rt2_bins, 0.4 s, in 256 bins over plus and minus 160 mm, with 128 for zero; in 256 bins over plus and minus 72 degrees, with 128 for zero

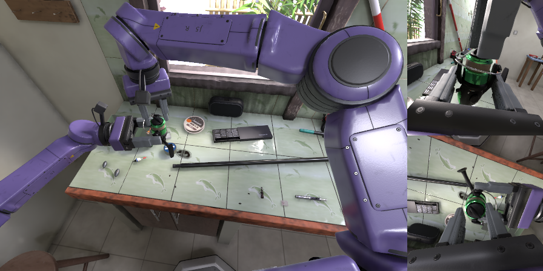R 492 62 311, 0 0 -100, -21 98 0, 38. L 492 69 254, -7 -100 0, -100 7 1, 62. Base. Head -9 50. Camera 126 -12 656, 63 -10 -77, -15 -99 0

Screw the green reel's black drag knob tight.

0 128 128 128 128 128 128 239 128 128 128 128 128 128 114 128 128 128 128 128
